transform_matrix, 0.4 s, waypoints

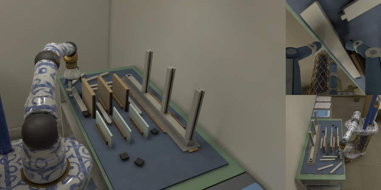R 301 553 50, 0 -16 -99, 50 -86 14, 60, tips 0 -38 146, 33 19 147, -33 19 146. Base. Camera 6 -690 818, 44 74 -51, 88 -46 9
matrix: 0.866 0.500 -0.005 0.301 0.493 -0.855 -0.161 0.553 -0.085 0.137 -0.987 0.050; gripper: 0.060; thumb: 0.000 -0.038 0.146; index: 0.033 0.019 0.147; middle: -0.033 0.019 0.146
base: 0.000 0.000 0.000

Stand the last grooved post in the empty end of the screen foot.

matrix: 0.868 0.497 -0.001 0.301 0.491 -0.857 -0.153 0.554 -0.077 0.132 -0.988 0.031; gripper: 0.048; thumb: 0.000 -0.030 0.146; index: 0.027 0.016 0.147; middle: -0.027 0.016 0.146
